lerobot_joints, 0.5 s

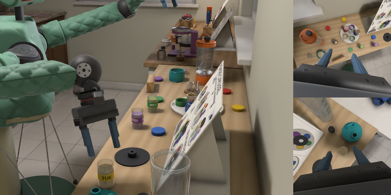R joints 78 122 -70 118 -101 85 62, 354 -860 117, 17 -36 -92, -91 -42 0, 66. L joints 104 12 -62 90 -87 99 28, 712 -170 404, 25 -33 -91, -80 -61 0, 61. Torso joints 497. Camera 306 -1674 575, 18 91 -36, 98 -20 0
{"right_j1.pos": 78.4, "right_j2.pos": 122.2, "right_j3.pos": -69.6, "right_j4.pos": 117.7, "right_j5.pos": -100.6, "right_j6.pos": 85.0, "right_j7.pos": 62.3, "right_grip.pos": 60, "left_j1.pos": 104.5, "left_j2.pos": 12.4, "left_j3.pos": -61.9, "left_j4.pos": 89.9, "left_j5.pos": -86.8, "left_j6.pos": 99.0, "left_j7.pos": 28.3, "left_grip.pos": 55, "t1.pos": 497.4}

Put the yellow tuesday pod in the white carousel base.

{"right_j1.pos": 78.2, "right_j2.pos": 122.2, "right_j3.pos": -70.0, "right_j4.pos": 117.8, "right_j5.pos": -100.8, "right_j6.pos": 84.7, "right_j7.pos": 63.1, "right_grip.pos": 60, "left_j1.pos": 104.5, "left_j2.pos": 12.4, "left_j3.pos": -61.9, "left_j4.pos": 89.9, "left_j5.pos": -86.8, "left_j6.pos": 99.0, "left_j7.pos": 28.3, "left_grip.pos": 55, "t1.pos": 497.4}
